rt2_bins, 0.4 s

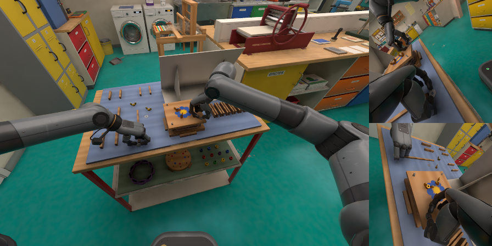R 576 -79 79, -15 -19 -97, 61 75 -24, 5, tips 17 30 108, 25 59 110, 6 45 64, -14 43 56. L 483 193 11, 0 0 -100, -26 96 0, 5, tips 17 -30 107, 25 -59 109, 6 -44 63, -13 -42 57. Base. Head 0 47. Camera 129 -1 522, 68 -1 -73, -1 -100 0

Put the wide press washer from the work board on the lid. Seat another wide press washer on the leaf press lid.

0 128 128 125 159 102 126 255 128 128 128 128 128 128 128 128 128 128 128 128 128 128 128 128 128 128 255 128 128 128 128 128 128 128 128 128 128 128 128 128 128 128 128 128
